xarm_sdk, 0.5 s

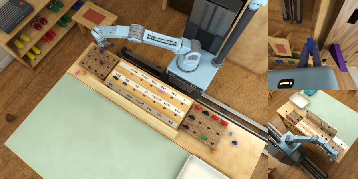R 306 -604 -4, 0 0 -100, 91 41 0, 11. Base. Camera 863 173 1342, -27 -26 -93, -57 82 -6
arm.set_servo_cartesian([306.5, -604.1, -3.8, -180.0, -0.3, 113.9])
arm.set_gripper_position(131)
base.move(0.0, 0.0, 0.0)

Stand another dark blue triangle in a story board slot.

arm.set_servo_cartesian([315.5, -561.7, 29.9, -181.9, -5.6, 111.9])
arm.set_gripper_position(0)
base.move(0.1, -0.2, 0.0)
